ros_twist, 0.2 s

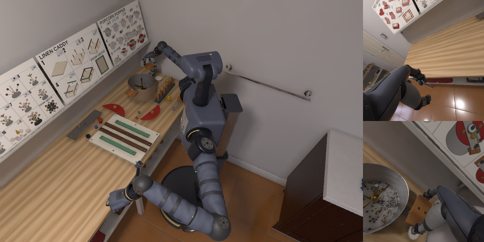R 302 -731 1033, -1 -2 -100, 86 -51 0, 79, tips 15 -2 125, 23 93 128, 6 91 125, -10 43 56, -22 42 51. L 430 399 1123, 0 0 -100, -100 0 0, 33, tips 14 -23 124, 23 -70 125, 6 -71 125, -10 -40 66, -22 -39 60. Base. Camera 274 784 2090, -12 -65 -75, -99 10 7

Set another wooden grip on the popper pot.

right_twist: {linear: {x: 0.003, y: -0.002, z: -0.050}, angular: {x: -0.05, y: 0.08, z: 0.03}}
right_gripper: {position: 0.064}
right_thumb: {thumb_x: 0.000, thumb_y: 0.000, thumb_z: 0.000}
right_index: {index_x: 0.000, index_y: 0.000, index_z: 0.000}
right_middle: {middle_x: 0.000, middle_y: 0.000, middle_z: 0.000}
right_ring: {ring_x: 0.000, ring_y: 0.000, ring_z: 0.000}
right_little: {little_x: 0.000, little_y: 0.000, little_z: 0.000}
left_twist: {linear: {x: 0.000, y: 0.000, z: 0.000}, angular: {x: 0.00, y: 0.00, z: 0.00}}
left_gripper: {position: 0.033}
left_thumb: {thumb_x: 0.000, thumb_y: 0.000, thumb_z: 0.000}
left_index: {index_x: 0.000, index_y: 0.000, index_z: 0.000}
left_middle: {middle_x: 0.000, middle_y: 0.000, middle_z: 0.000}
left_ring: {ring_x: 0.000, ring_y: 0.000, ring_z: 0.000}
left_little: {little_x: 0.000, little_y: 0.000, little_z: 0.000}
cmd_vel: {linear: {x: 0.000, y: 0.000}, angular: {z: 0.00}}
